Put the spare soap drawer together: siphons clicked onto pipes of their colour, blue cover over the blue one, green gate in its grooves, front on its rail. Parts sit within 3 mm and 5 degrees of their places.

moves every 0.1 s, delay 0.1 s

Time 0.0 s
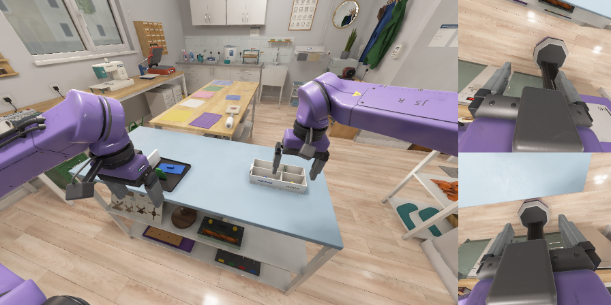C538 R547581325500600500598500478094e593524255 L445582304500600500598500478094e376561269 E513538

hold
B502500495
B507500483
B514500467
R503501502 B521499451
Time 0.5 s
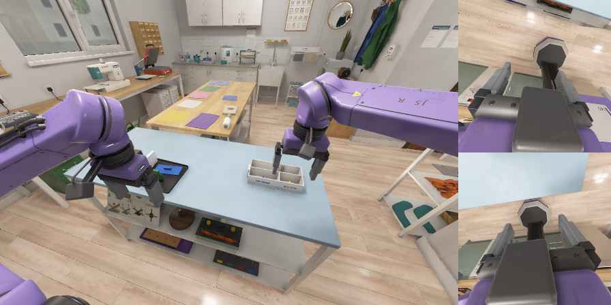C537 R547580325500600500598500478094e594525256 L445582304500600501598500478094e377561271 E513538

L504501504 B526499439
B529498432
B530498430
R501500498 B529498432
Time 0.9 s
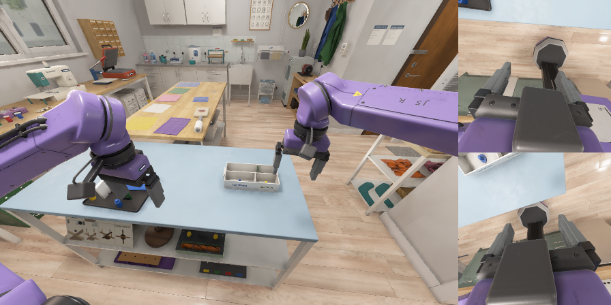C538 R547581325500600500598500478094e592524255 L445582304500600500598500479094e375561264 E513538

B526498439
B522499449
R499499499 L499499498 B516499463
B509499479
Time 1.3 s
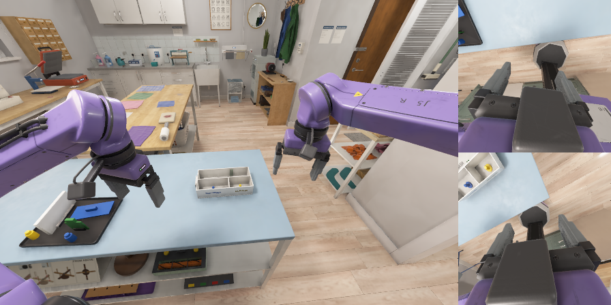C538 R547581325500600500598500478094e592524254 L445582304500600500598500478094e375561267 E513538

hold
R497498498 L497499497
hold
hold
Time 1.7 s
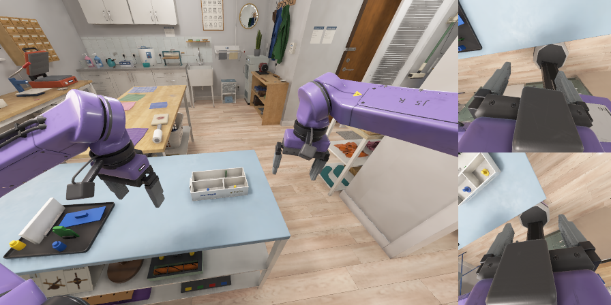C538 R547580325500600500598500478094e593525255 L445582304500600500598500478094e377561270 E513538

hold
hold
hold
hold
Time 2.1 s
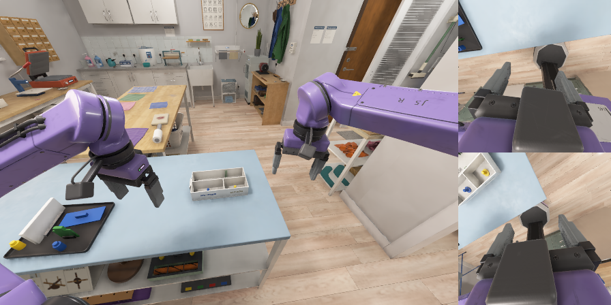C538 R547581325500600500598500478094e593524255 L445582304500600500598500478094e376561269 E513538

L500500499
hold
hold
B500500500 E507502
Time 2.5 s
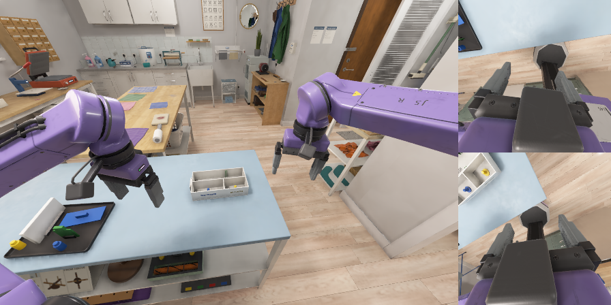C538 R547581325500600500598500478094e593524255 L445582304500600500598500478094e376561269 E513538

E529510
E561520
E591529
E604533
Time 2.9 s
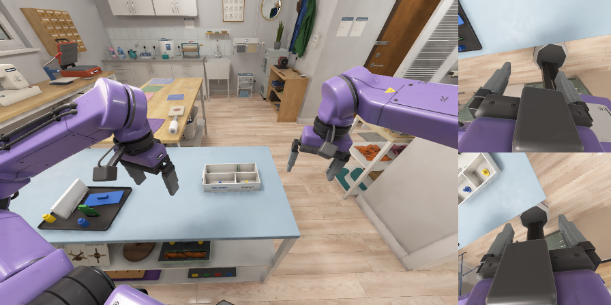C540 R561579318500600500593500464094e596523242 L457581312500600500594500465094e384560288 E521541

E596531
E568522
hold
hold
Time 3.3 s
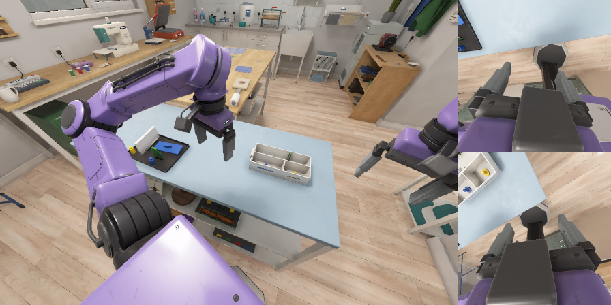C547 R591576291500600500574500432094e596520207 L492578323500600500574500433094e415557328 E543548

hold
hold
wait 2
L491505508
L482510516500501500460
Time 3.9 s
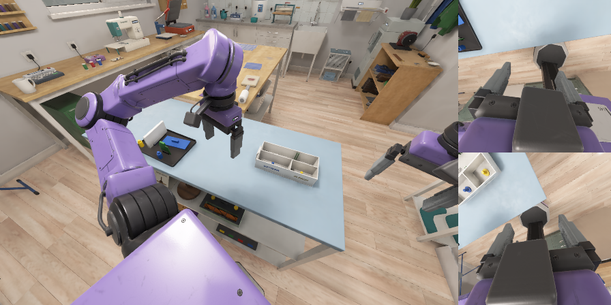C548 R593576288500600500572500430094e595520204 L495578324500600500572500430094e419557330 E545548

L480512518500501500460
L483510515500501500460
L488508511500501500468
L490506509
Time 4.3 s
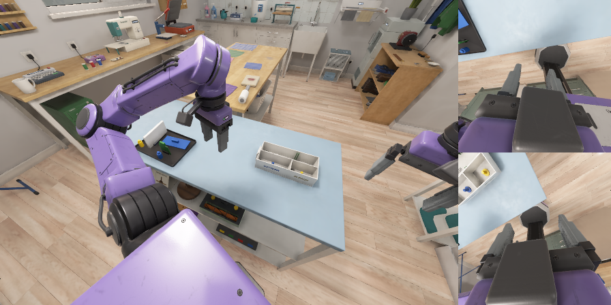C548 R593576288500600500572500430094e595520204 L490581329501600500571500430054e415564329 E545548

L490506508
L489506509
L489507509
L489506509
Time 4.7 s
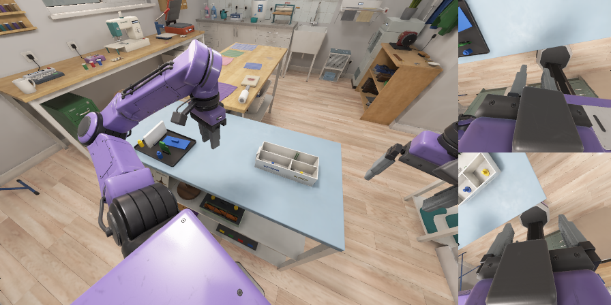C548 R593576288500600500572500430094e595520204 L485584333501600500571499429032e412571327 E545548

L485509512500501500500
L473515521
L460522530500502501500
L451526536501502501500
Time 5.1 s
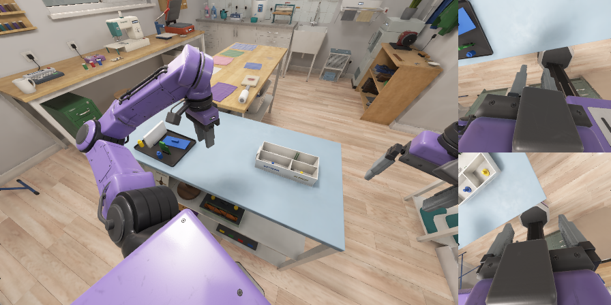C548 R592576288500600500572500430094e595520204 L480587337501600499570499428032e408575324 E545548

L448527536501503501500e473517463
L448528535e477516464
L448528533500502501500e481514467
L448528532500502500500e485513470
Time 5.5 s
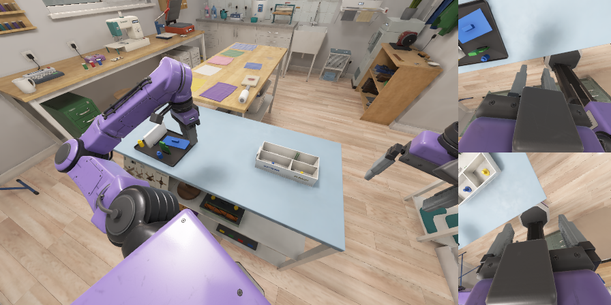C548 R593576288500600500572500430094e595520204 L463596349500600500568499427032e399581312 E545548

L447529530500503500500e488513472
L445529529e490512474
L445530527501503500500e492512476
L444530525e493509478
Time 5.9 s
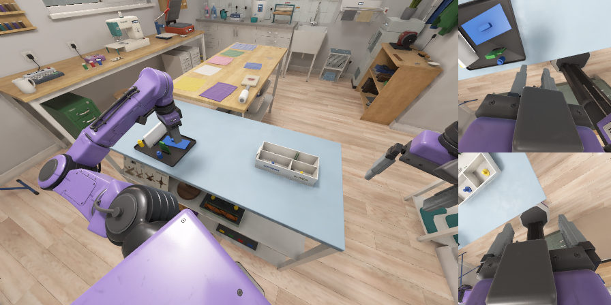C548 R593576288500600500572500430094e595520204 L444606359501600499566499425032e394585302 E545548

L445531522501502501500e495510481
L444532520501502501500
L449532517500503500500
L460530513500502500500
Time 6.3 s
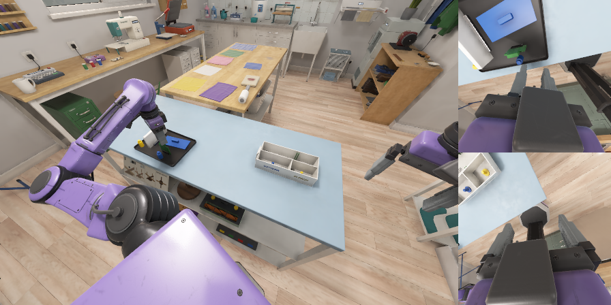C548 R593576288500600500572500430094e595520204 L422617368500600500564500423032e393591294 E545548

L473525508
L487515504
hold
L500501500
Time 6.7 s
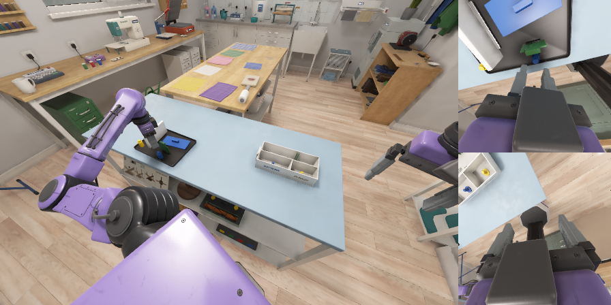C548 R593576288500600500572500430094e595520204 L413625370500600499563499422032e394595293 E545548

hold
hold
L502508499
L504516498
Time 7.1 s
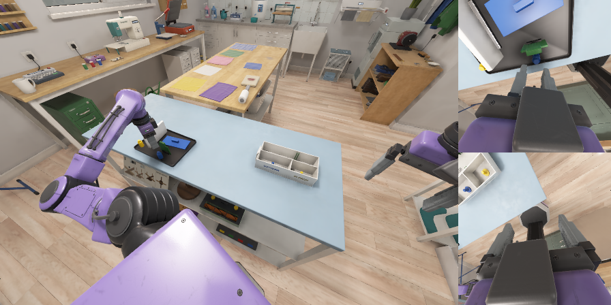C548 R593576288500600500572500430094e595520204 L413625371500600500563500422032e394595293 E545548

L504522498
L503521499e505516496
L501515500e504512498
hold
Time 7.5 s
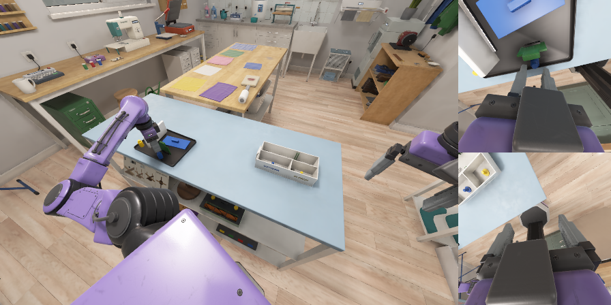C548 R593576288500600500572500430094e595520204 L414632370500600500563500422032e395600292 E545548

hold
hold
hold
L500490500
L500479500
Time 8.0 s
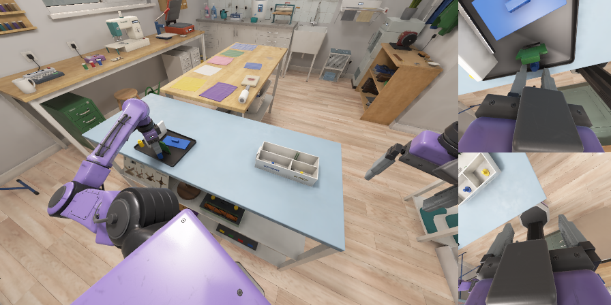C548 R593576288500600500572500430094e595520204 L414633370500600500563500422032e395600292 E545548

L500466500
L500463500
L501484499
L500512499e503510498
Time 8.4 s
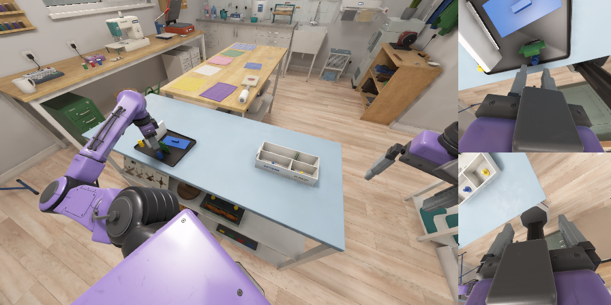C548 R593576288500600500572500430094e595520204 L414624370500600500563500422032e393594293 E545548

L499534499e506523494
L499541500e509528494
L500537500
L501528500
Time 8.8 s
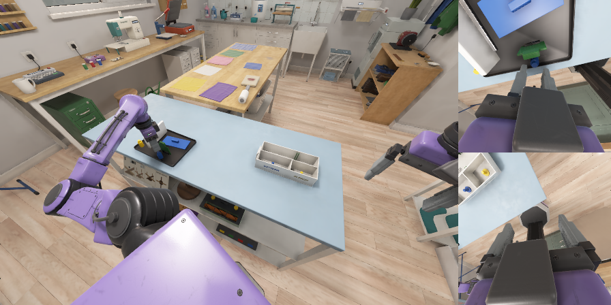C548 R593576288500600500572500430094e595520204 L414631370500600500563500422032e395599292 E545548

L501517500
hold
hold
L500500499500500500468
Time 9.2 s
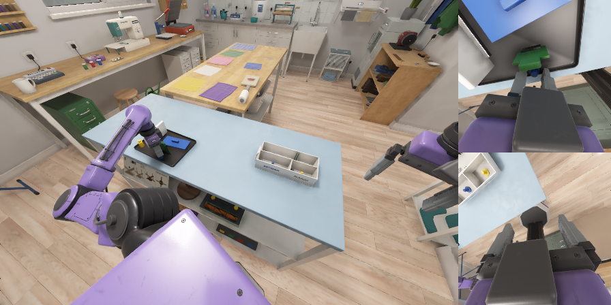C548 R593576288500600500572500430094e595520204 L414639370500600500563500422032e396604291 E545548

hold
hold
L500499500
hold
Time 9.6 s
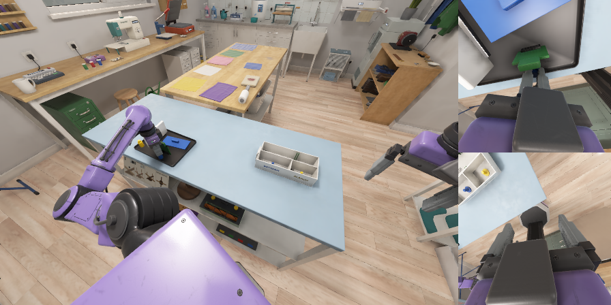C548 R593576288500600500572500430094e595520204 L414639370500600500563500422012e396604290 E545548

hold
L500486500
L500471500
L500453500e491474507
L504444501500501500500e491468510
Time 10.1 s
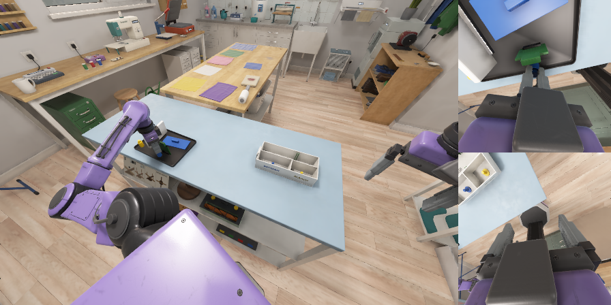C548 R593576288500600500572500430094e595520204 L414631370500600500563500422012e395599291 E545548

L518448505500502500500e495467518
L535460509500504500500
L551477513499506500500
L561490515500507500500
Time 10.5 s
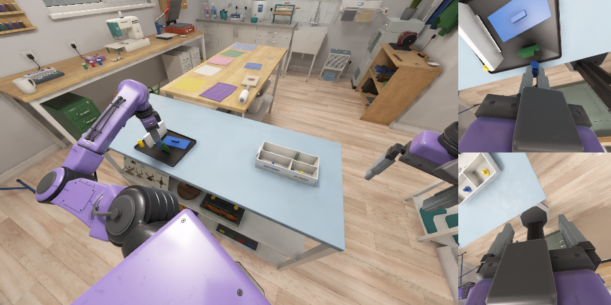C548 R593576288500600500572500430094e595520204 L423616373500600500560500420012e394588299 E545548

L565497514500507500500
L566500512500507500500
L566500510500507499500
L567500508500507499500
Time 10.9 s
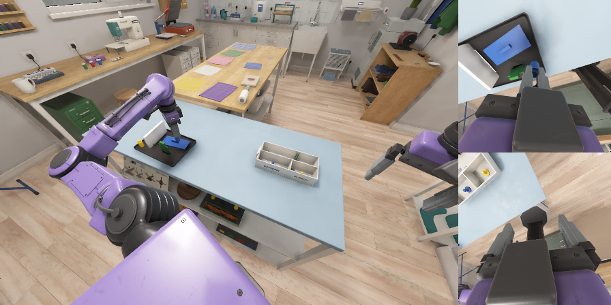C548 R593576288500600500572500430094e595520204 L443615377499600499553500415012e398583309 E545548

L567500506501507499500
L568500504501507499500
L568500501501507499500
L567500499500507499500
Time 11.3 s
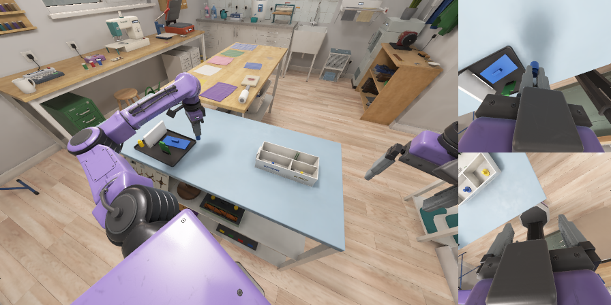C548 R593576288500600500572500430094e595520204 L467615379500600500546500411012e406577321 E545548

L567499496500507499500
L567499494500507499500
L567499491501507499500
L567500489501507500500
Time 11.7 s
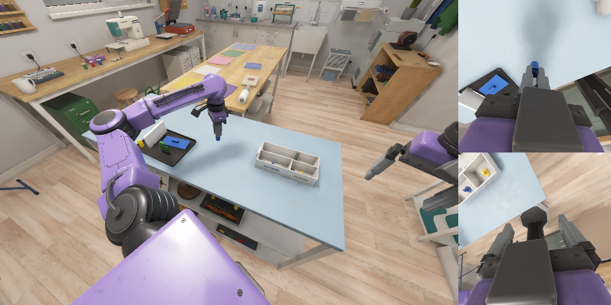C548 R593576288500600500572500430094e595520204 L490615378500600499538499408012e418570332 E545548

L566500486501507500500
L565500484500507499500
L564500481500507499500
L564500479500507499500
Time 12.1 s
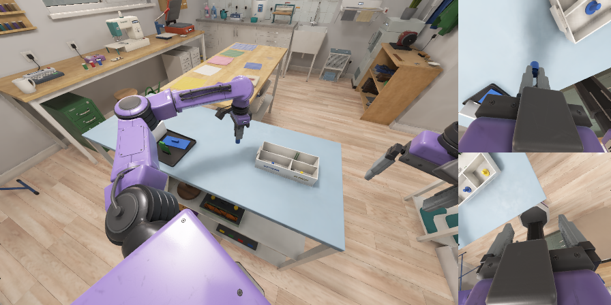C548 R593576288500600500572500430094e595520204 L516615372499600499529500404012e438562342 E545548

L563501476501507499500
L562503474501507499500e551494507
L560506472501507499500e551497504
L557509472500507499500e548499501
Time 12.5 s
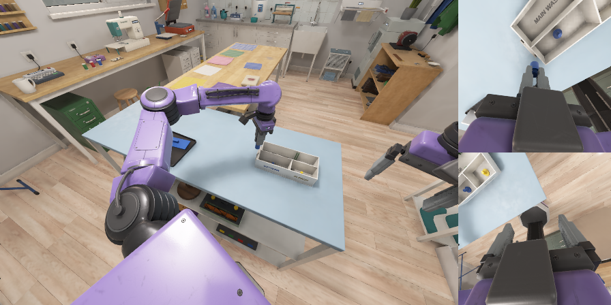C548 R593576288500600500572500430094e595520204 L537616363499600500521500402012e456559345 E545548

L546513476500506499500e541503500
L533515482500504499500
L518512490
hold
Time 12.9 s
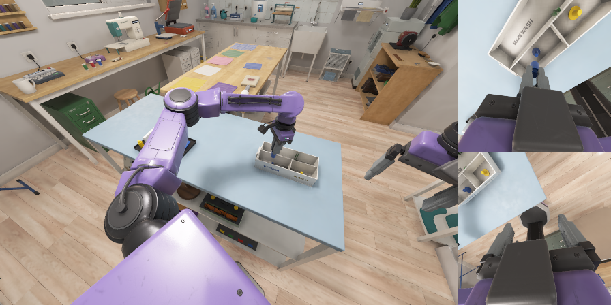C548 R592576288500600500572500430094e595520204 L551621356500600500516500401012e468561344 E545548

hold
hold
hold
L500508501
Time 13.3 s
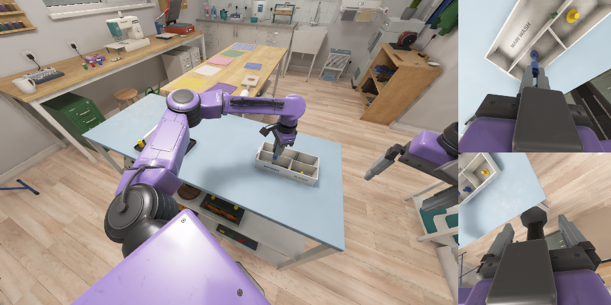C548 R593576288500600500572500430094e595520204 L551622356500600500516500401012e468561344 E545548

L500517502
L500524502
L500522501
L500515500
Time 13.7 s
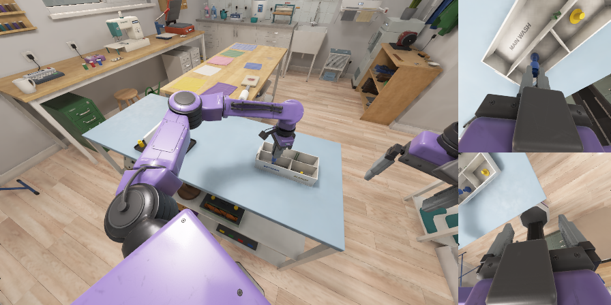C548 R593576288500600500572500430094e595520204 L551627357500600500516500401012e469562345 E545548

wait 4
L500500500
hold
L500501499
L500503499
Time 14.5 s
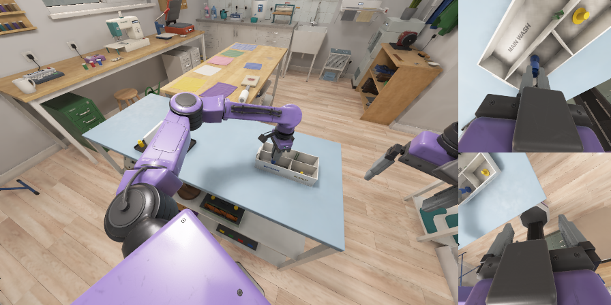C548 R593576288500600500572500430094e595520204 L551630356500600500516500401012e469564345 E545548

L500506499
L500507500
L500507500
L500507500
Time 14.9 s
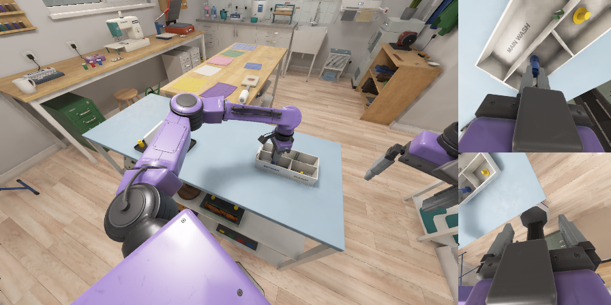C548 R593576288500600500572500430094e595520204 L551632356500600500516500401012e469564345 E545548

L500507500
L500507500
L500507500
L500507500
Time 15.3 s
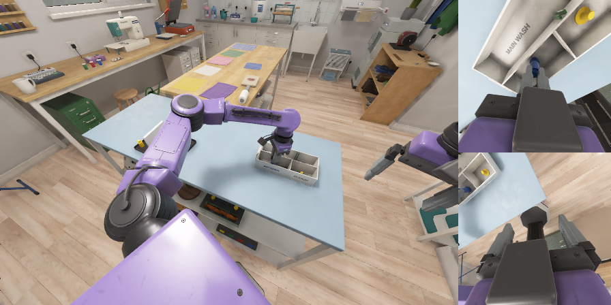C548 R593576288500600500572500430094e595520204 L551634356500600500516500401012e469565345 E545548

L500507500e501507501
L500507499
L499507499
L500507500
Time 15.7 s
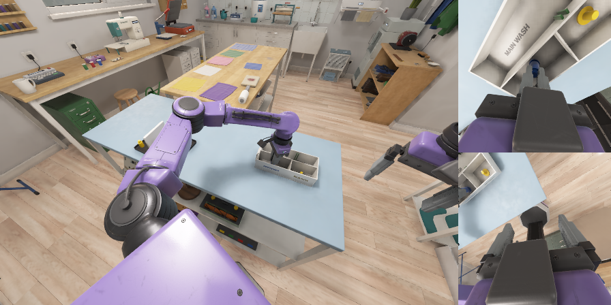C548 R593577288500600500572500430094e595520204 L551637356500600500516500401012e470567345 E545548

L500507500
L500509500
L500512500
L499514500
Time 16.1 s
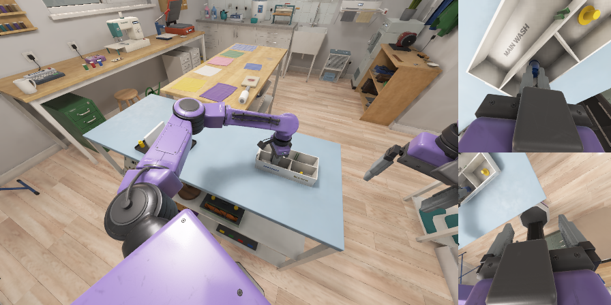C548 R593577288500600500572500430094e596520205 L552638357500600500516500401012e470568346 E545548

L501501501500500500500
L500501501
hold
hold
